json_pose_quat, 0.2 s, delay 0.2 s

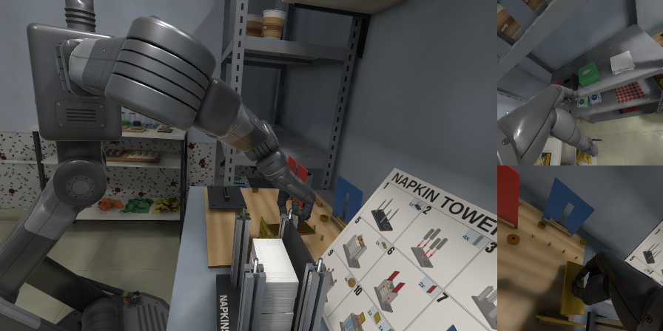R 424 -413 87, 0 0 -100, 88 -47 0, 4, tips 15 33 124, 16 59 126, 6 44 68, -10 40 59, -21 40 54. L 340 426 400, 0 0 -100, -100 0 0, 96, tips 15 12 123, 21 -106 124, 4 -106 125, -13 -107 122, -28 -104 102. Base. Camera 39 -859 399, 46 83 -30, 88 -46 9
{"right": {"position": [0.424, -0.413, 0.087], "rotation": [0.000, -0.857, -0.516, 0.001], "gripper": 0.004, "thumb": [0.015, 0.033, 0.124], "index": [0.016, 0.059, 0.126], "middle": [0.006, 0.044, 0.068], "ring": [-0.010, 0.040, 0.059], "little": [-0.021, 0.040, 0.054]}, "left": {"position": [0.340, 0.426, 0.400], "rotation": [0.000, -0.708, 0.707, 0.001], "gripper": 0.096, "thumb": [0.015, 0.012, 0.123], "index": [0.021, -0.106, 0.124], "middle": [0.004, -0.106, 0.125], "ring": [-0.013, -0.107, 0.122], "little": [-0.028, -0.104, 0.102]}, "base": [0.000, 0.000, 0.000]}

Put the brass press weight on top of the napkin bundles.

{"right": {"position": [0.413, -0.423, 0.164], "rotation": [0.000, -0.770, -0.638, 0.001], "gripper": 0.000, "thumb": [0.019, 0.054, 0.116], "index": [0.019, 0.039, 0.118], "middle": [0.006, 0.044, 0.064], "ring": [-0.011, 0.042, 0.056], "little": [-0.021, 0.041, 0.051]}, "left": {"position": [0.339, 0.426, 0.400]}}
